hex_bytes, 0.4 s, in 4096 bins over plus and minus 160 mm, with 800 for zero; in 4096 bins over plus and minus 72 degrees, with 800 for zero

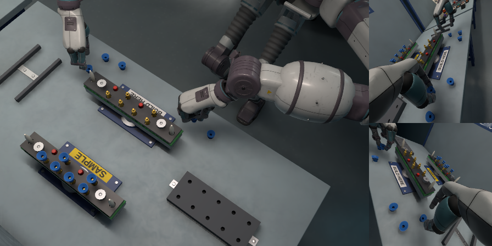R -304 983 728, 0 100 0, -2 0 -100, 21, tips 21 29 153, 22 87 154, 9 54 92. L 47 996 523, 0 100 -2, 99 1 13, 5, tips 21 -40 152, 24 -77 154, 9 -54 81. Base. Camera 1058, 2 89 45, 100 -2 0

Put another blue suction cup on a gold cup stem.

800800800800800800D2A80080080080080080080080080084454A4E37FF7FE892FFF7FA7F17FE8008008008017F97F3800800800
